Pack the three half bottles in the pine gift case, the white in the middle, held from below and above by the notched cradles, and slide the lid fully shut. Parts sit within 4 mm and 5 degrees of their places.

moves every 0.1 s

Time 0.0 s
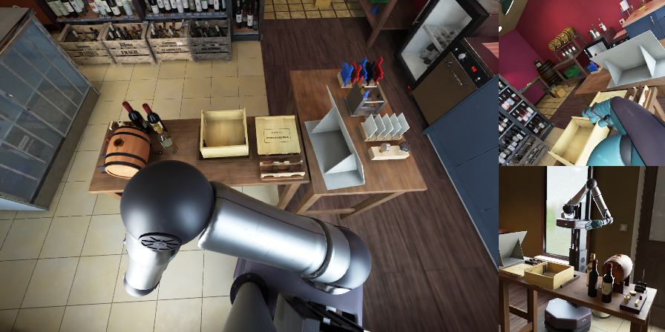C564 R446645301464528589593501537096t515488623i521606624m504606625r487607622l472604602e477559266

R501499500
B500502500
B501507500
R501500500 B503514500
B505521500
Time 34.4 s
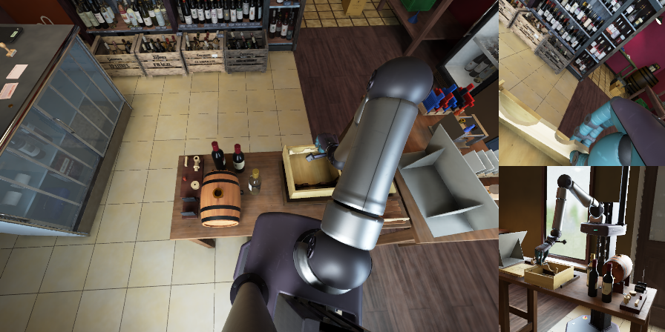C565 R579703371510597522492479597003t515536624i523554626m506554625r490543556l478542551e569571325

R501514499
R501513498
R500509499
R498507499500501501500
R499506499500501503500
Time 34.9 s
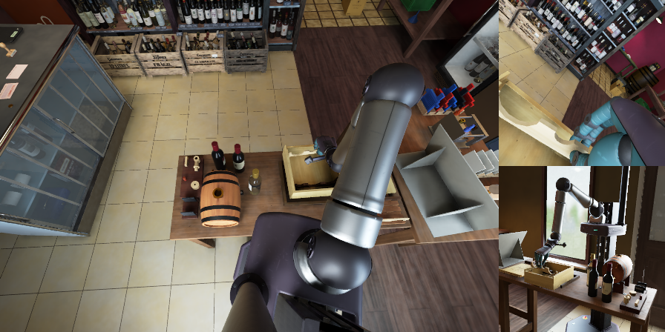C565 R579708371510597522492478597003t515536624i523554626m506554625r490543556l478542551e570576327

R500507499500500506500
R502509498499500508500
R502509499499500508500
R502507499500500506500
R502506499500500504500
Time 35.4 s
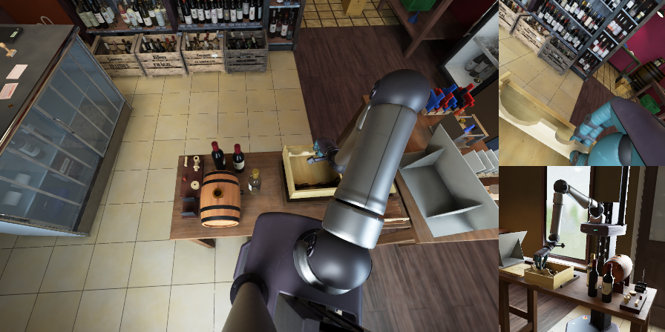C565 R579711371501598521494479598003t515536624i523554626m506554625r490543556l478542551e576579327

R502507499
R502510499500500502500
hold
R501505499
hold
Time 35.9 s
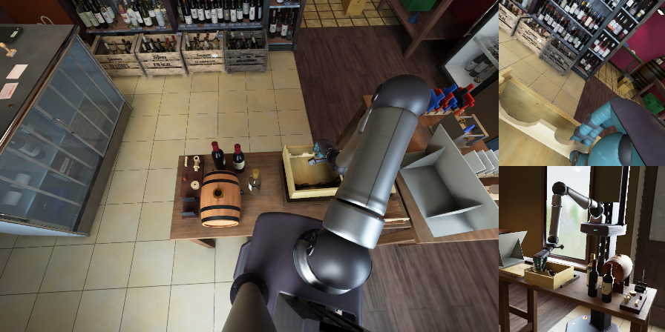C565 R580714371499598521495479598003t515536624i523554626m506554625r490543556l478542551e578582327

Rt500509497i499494497m499497498
hold
hold
R500506499
R500514499
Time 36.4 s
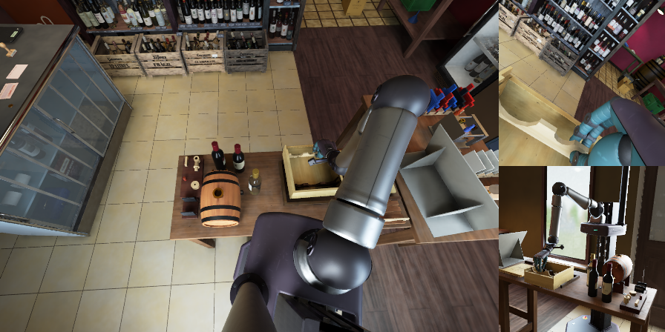C565 R580714371499598521495479598003t514536624i524553625m506554625r490543556l478542551e578583327

R500521499
R500525498501500500500
R500525498
R500523498
R500518498
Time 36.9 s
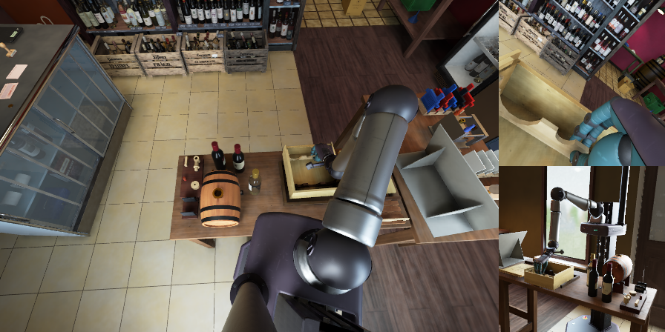C565 R580723371499598522495478597003t514536624i524554625m506554625r490543556l478542551e579592330

R500513498
hold
hold
R500501499
hold
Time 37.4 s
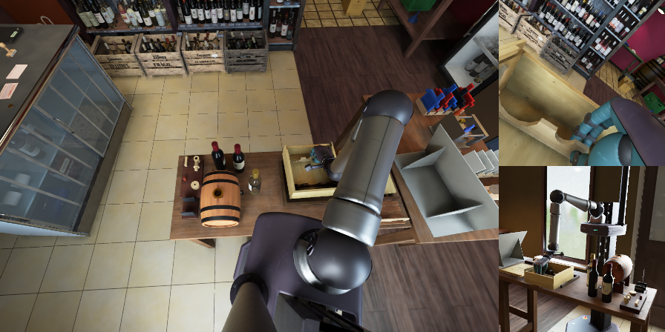C565 R580727370499598522495478597003t514537624i524554625m506555625r490543556l478542551e580595330

hold
hold
Rt501507498i499495498m500497499
R500498498t500502500i500498500m500499500
R500495498t500499500i500501500m500501500
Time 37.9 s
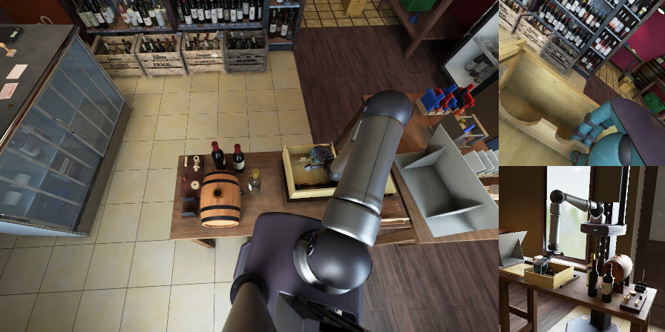C565 R580727370499598522495478597004t514536624i524554625m506555626r490543556l478542551e580595330

R501490498t500497500i500503500m500503500
R501481497t500496499i500504499m500504499
R501471497t500497500
R500457496t500499500
R500448495i500502500m500502500r500498502l500499502
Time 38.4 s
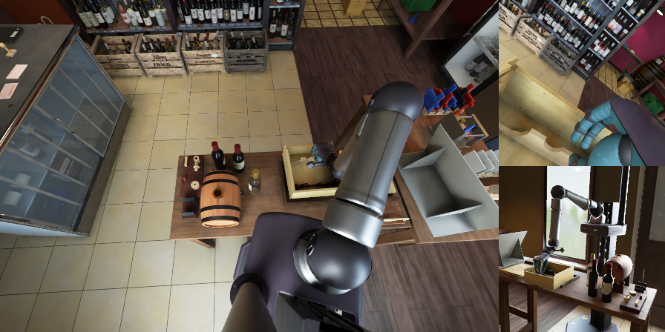C565 R580717370499597522495478597011t514533624i524558625m506559625r490543556l478542551e579588328

R500450495r500499504l500499503
R500459495t501500500i499502500r500497505l501498506
R500474497i499502501r500499506l500499504e493476491
R500486498
Rr500500504l500500502
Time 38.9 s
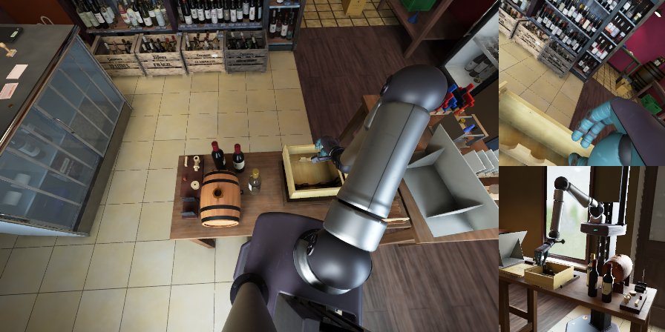C565 R580704369499598522495478597013t515533624i523561626m506561625r490540563l478540556e577574323

hold
Rr500500502
Rr500500502l501500501
Rr500500501
Rt500495501i501506501m501503501r500500502
Rt499482503i501521503m500514503r500498512l501498505
Rt500466502i499535501m500524504r498512541l501499526
